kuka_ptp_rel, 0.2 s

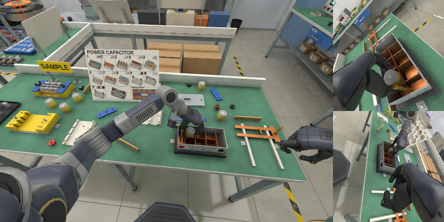R joints 94 61 -61 101 99 -105 -59, 333 -378 208, 0 0 -100, 41 91 0, 13, tips 17 27 106, 17 66 108, 6 44 74, -10 40 66, -22 40 59. L joints 12 51 -62 75 69 -72 -43, 473 -68 80, 1 -1 -100, -1 100 -1, 37, tips 15 -20 124, 24 -72 125, 6 -72 125, -10 -43 56, -22 -42 51. Torso joints 590. Base. Head 6 50. Camera 110 7 647, 64 7 -77, 11 -99 0

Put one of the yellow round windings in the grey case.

R: GRIP(12.8)
L: PTP_REL {A1 -0.02, A2 -0.75, A3 -0.21, A4 -0.57, A5 -0.35, A6 0.69, A7 -0.74}
L: GRIP(22.1)
